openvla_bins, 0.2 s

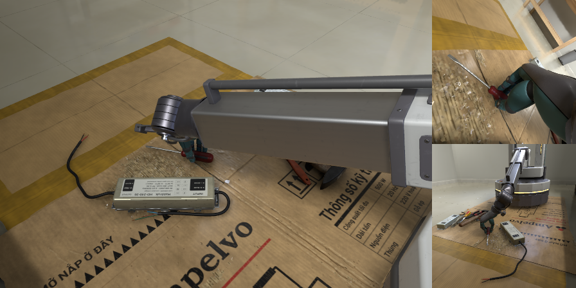R -58 21 893, 9 75 66, 25 -66 71, 17, tips 13 29 125, 24 61 122, 6 61 126, -12 60 118, -27 79 107. Camera 655, 0 -73 -68

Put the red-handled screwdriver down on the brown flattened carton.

130 117 121 137 125 118 4 128 128 128 128 128 128 128 128 128 128 128 128 128 128 128
